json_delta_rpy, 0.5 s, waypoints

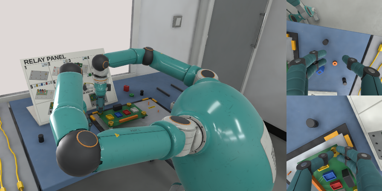R 511 18 51, 0 1 -100, 58 -82 0, 5, tips 0 -10 142, 12 12 145, -12 13 145. L 429 298 112, 0 0 -100, 41 91 0, 37, tips 0 27 145, 12 -26 147, -12 -26 147. Base. Camera -17 804 623, 33 -82 -46, -91 -41 8

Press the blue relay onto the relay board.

{"right": {"position": {"x": -15.7, "y": -25.2, "z": 25.1}, "rotation": {"roll": 0.0, "pitch": -0.1, "yaw": 8.7}, "grip": 0.24, "thumb": {"thumb_x": 0.0, "thumb_y": -14.3, "thumb_z": 2.9}, "index": {"index_x": 0.0, "index_y": 10.2, "index_z": 1.6}, "middle": {"middle_x": 0.0, "middle_y": 10.1, "middle_z": 1.6}}, "left": {"position": {"x": 43.4, "y": -45.8, "z": -14.1}, "rotation": {"roll": 0.1, "pitch": 0.2, "yaw": 18.5}, "thumb": {"thumb_x": 0.0, "thumb_y": 0.1, "thumb_z": 0.0}, "index": {"index_x": 0.0, "index_y": -0.8, "index_z": 0.0}, "middle": {"middle_x": 0.0, "middle_y": 0.2, "middle_z": -0.1}}, "base": {"forward": -0.1, "left": 0.1, "turn_left": 0.0}}
